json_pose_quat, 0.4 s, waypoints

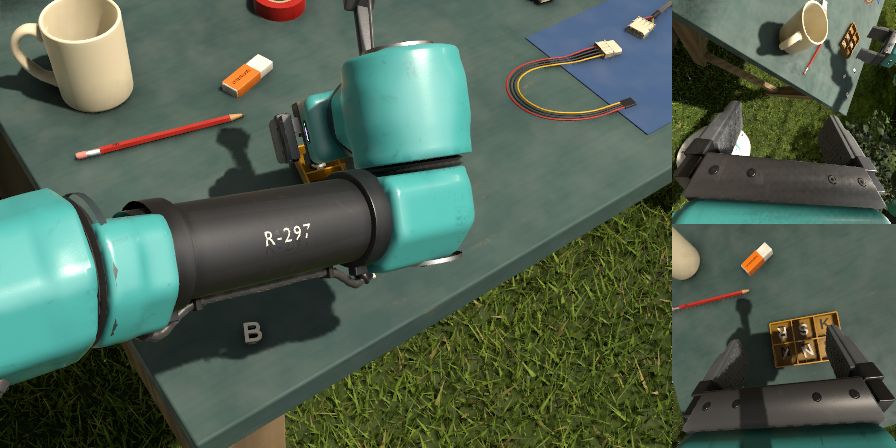R 862 -10 77, 5 67 -74, 100 -7 0, 94. L 456 229 188, 64 -15 -75, 35 -82 46, 94. Camera 623 -496 606, 28 56 -78, 91 -41 3
{"right": {"position": [0.862, -0.010, 0.077], "rotation": [0.244, -0.685, -0.635, -0.262], "gripper": 0.094}, "left": {"position": [0.456, 0.229, 0.188], "rotation": [0.170, 0.903, 0.249, 0.307], "gripper": 0.094}}

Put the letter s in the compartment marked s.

{"right": {"position": [0.864, -0.008, 0.075], "rotation": [0.243, -0.685, -0.635, -0.263]}}
